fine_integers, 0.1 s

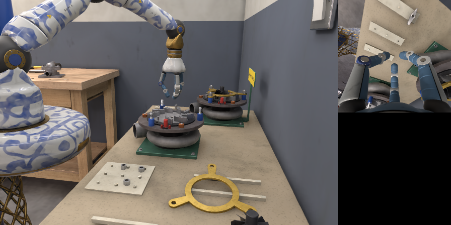R 411 439 92, -3 0 -100, 100 -5 -3, 26, tips 0 -21 147, 18 10 147, -19 10 147. Base. Camera 580 -574 317, -17 94 -28, 98 18 1
41122,43853,9220,-22617,-21558,369,2605,0,-2073,14685,1811,1048,14704,-1869,1045,14676,0,0,0

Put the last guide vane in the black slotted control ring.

41300,49554,6531,-21529,-22762,142,2594,0,-2120,14685,1831,1080,14690,-1939,1105,14704,8,-9,1
